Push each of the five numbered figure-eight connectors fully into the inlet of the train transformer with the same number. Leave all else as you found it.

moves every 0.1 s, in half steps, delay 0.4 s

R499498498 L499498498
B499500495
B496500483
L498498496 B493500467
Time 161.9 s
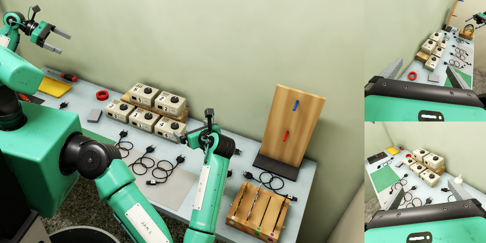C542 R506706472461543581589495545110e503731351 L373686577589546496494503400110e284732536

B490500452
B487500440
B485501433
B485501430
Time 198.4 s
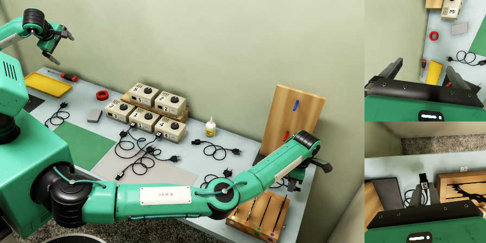C542 R602749441500600494466494406018e526700390 L376686563521584550460554426110e285686548

R462374548516464462500
R462374548514464458500
R462374548511464458500
R462372548509466457500
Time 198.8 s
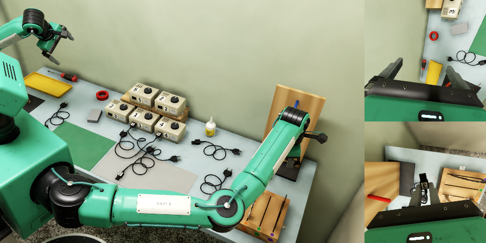C542 R596723449521597507488510401018e527694376 L375685563521584550460554426110e285686548

R464372547506470456500e498466505
R465368544505474454500
R466366539504476457500
R471364534502480465500
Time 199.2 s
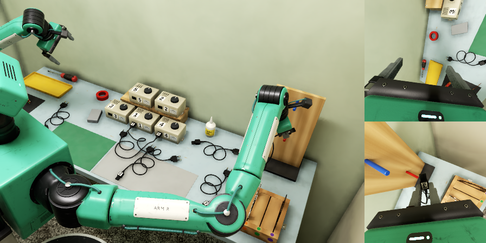C542 R588696460545586525519518404018e527688370 L375685563521584550460554426110e285686548

R477362526500486470500
R484360517500492479500
R490364510501496488500
R495376503502498495500
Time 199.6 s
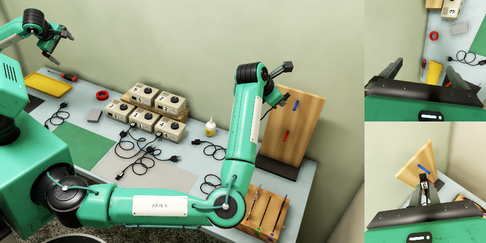C542 R581669469563567538543511410018e527681372 L375686563521584550460554426110e285687548

R492394498
R473422501501498502500
R453452505501498506500
R463478504
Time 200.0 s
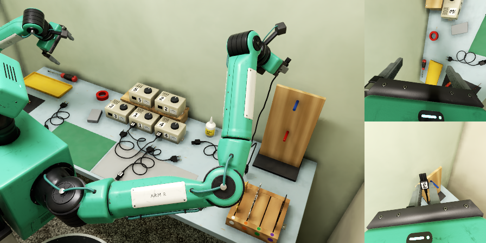C542 R577640474570557543551504414018e525669382 L375686563521584550460554426110e285687548

R484492500
hold
R501500497
hold
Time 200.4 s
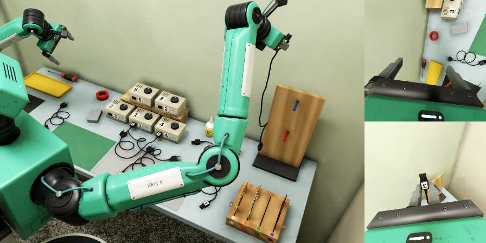C542 R572623474568558545552505415018e522659389 L375686563521584550460554426110e285687548

hold
R498498496
hold
R500498496
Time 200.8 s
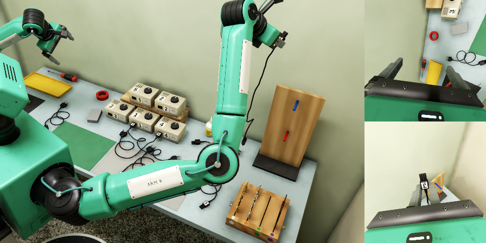C542 R571622475568558545552505415018e521658389 L375686563521584550460554426110e285687548

hold
hold
hold
hold
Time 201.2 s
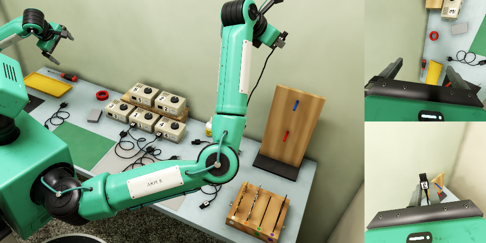C542 R571622475568558545552505415018e522658389 L375686563521584550460554426110e285687548

hold
R446498506504496507500
R397500515506492515500e500494504
R372498519506492520500
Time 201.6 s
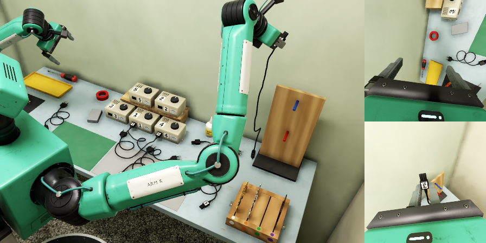C542 R571622475568558545552505415018e522658389 L375686563521584550460554426110e285687548

R371496517506492520500
R373500518504492520500e492486523
R376500519504492520500e487466500
R374498520506492520500e484458495
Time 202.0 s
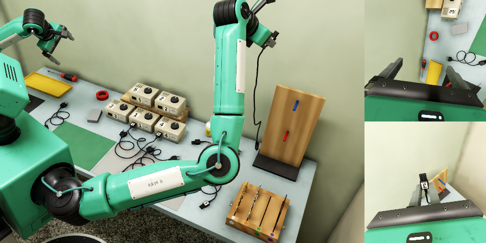C542 R561623476564560548554510416018e522658389 L376685563521584550460554426110e285687548

R374496515506492520500e482456496
R373498516506490520500e482466509
R373498518506490520500e484472520
R375500522506492520500e482468517
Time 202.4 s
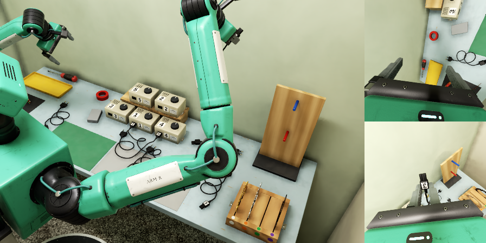C542 R534623481552566554556521420018e520654391 L375686563521584550460554426110e285687548

R374498520507492521500e481468519
R373498518508492519500
R373500518508492519500
R374500520508492519500
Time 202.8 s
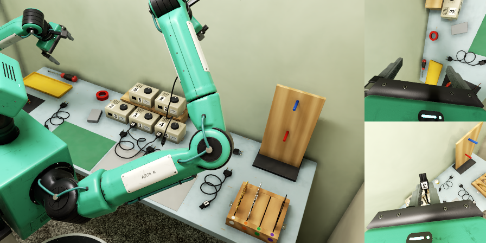C542 R508623485539570560557532425018e516646392 L375686563521584550460554426110e285687548

R376500519506490520500
R377498516508490519500
R375498517508492519500
R375498517508492519500
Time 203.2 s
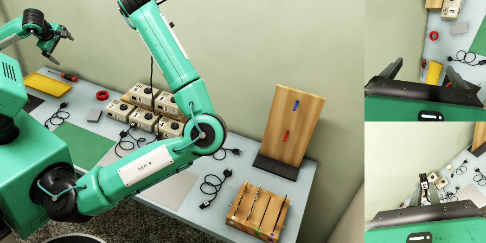C542 R482623490526571565556544430018e512640398 L375686563521584550460554426110e285687548

R375500517508490519500
R378500518508490519500
R378500518508492519500e462480548
R377512516508492519500
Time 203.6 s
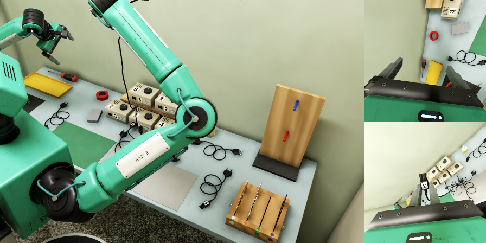C542 R455623495513570570553555435018e507636408 L375686563521584550460554426110e285687548

R381532514505492518500
R405562513499494514500
R432592509491496509500
R467616502486498503500
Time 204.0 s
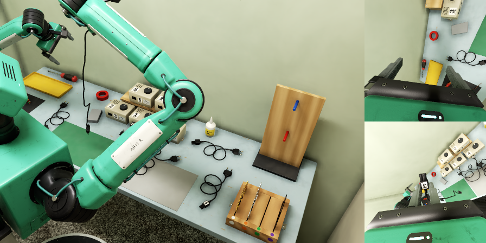C542 R429623499499567574549565442018e498632419 L375686563521584550460554426110e285687548

R492630498483498498500
R503636496480498497500
R502638499480498497500
R501636506480496493500
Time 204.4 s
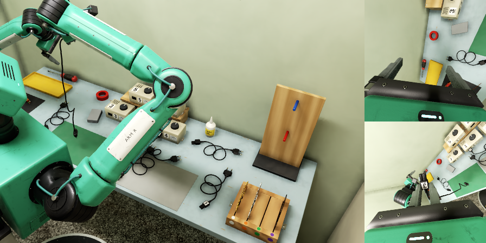C542 R408635503489568573545569443018e493632429 L375686563521584550460554426110e285687548

R500634513480492488500
R500632525481486485500
R502630533481480485500
R502626538480478484500e488574550
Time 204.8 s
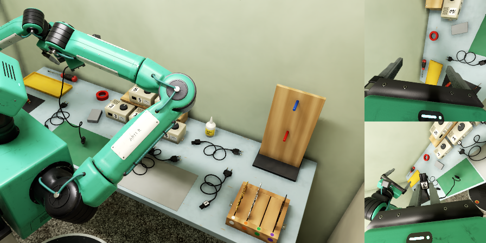C542 R407664504489577563546560435018e496643436 L375686563521584550460554426110e285686548

R503626539480476484500
R502628538479474482500
R501628536478474485500
R502622533477474487500
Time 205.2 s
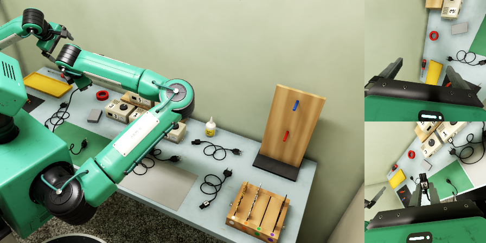C542 R407693509492586550558545432018e495655445 L375686563521584550460554426110e285686548

R504616532477476487500
R506606533478478489500
R507592535478482493500
R510576536479486495500
